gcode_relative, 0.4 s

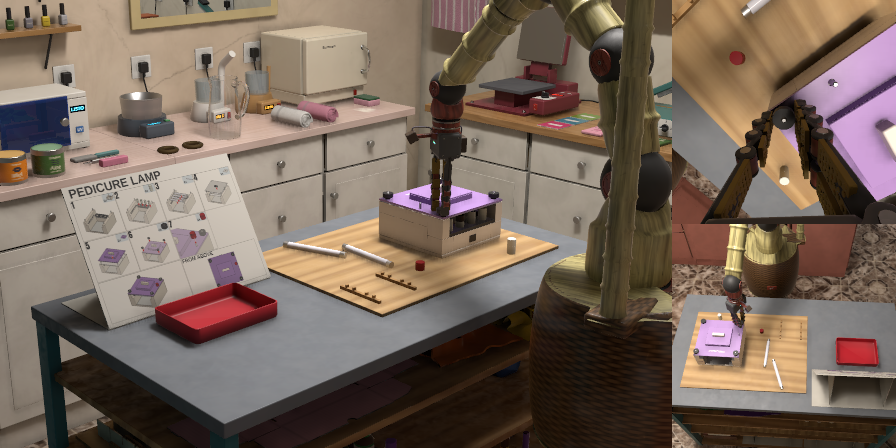R 571 -172 139, 1 0 -100, 76 -65 1, 25. Base. Camera -692 1731 844, 61 -73 -31, -77 -64 0

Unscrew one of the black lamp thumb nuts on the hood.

G91 G1 X-0.4 Y0.2 Z0.0 A-0.3 B0.1 C49.7 S18.4
